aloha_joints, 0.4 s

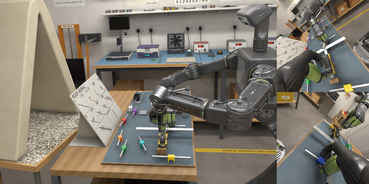R joints 69 25 -78 93 88 -60 -29, 442 32 40, 0 0 -100, -1 100 0, 32, tips 15 24 124, 24 70 126, 7 70 126, -10 40 66, -22 39 59. L joints 73 63 -69 91 113 -74 -56, 472 275 121, -1 0 -100, -18 98 0, 22, tips 15 -28 124, 24 -65 125, 6 -65 125, -10 -41 62, -22 -39 58. Torso joints 411. Base. Camera 378 1431 683, 15 -94 -31, -99 -14 -5
[1.281, 1.095, -1.205, 1.591, 1.965, -1.299, -0.972, 0.23, 0.015, -0.028, 0.124, 0.024, -0.065, 0.125, 0.006, -0.065, 0.125, -0.010, -0.041, 0.062, -0.022, -0.039, 0.058, 1.200, 0.430, -1.366, 1.619, 1.539, -1.044, -0.508, 0.33, 0.015, 0.024, 0.124, 0.024, 0.070, 0.126, 0.007, 0.070, 0.126, -0.010, 0.040, 0.066, -0.022, 0.039, 0.059, 0.411, 0.000, 0.000, 0.000]

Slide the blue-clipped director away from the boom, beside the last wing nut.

[1.282, 1.094, -1.204, 1.589, 1.965, -1.301, -0.972, 0.22, 0.015, -0.029, 0.124, 0.024, -0.064, 0.125, 0.006, -0.065, 0.125, -0.010, -0.041, 0.065, -0.021, -0.039, 0.059, 1.200, 0.430, -1.366, 1.619, 1.539, -1.044, -0.508, 0.21, 0.015, 0.030, 0.124, 0.024, 0.064, 0.126, 0.007, 0.064, 0.126, -0.010, 0.040, 0.066, -0.021, 0.039, 0.059, 0.411, 0.000, 0.000, 0.000]
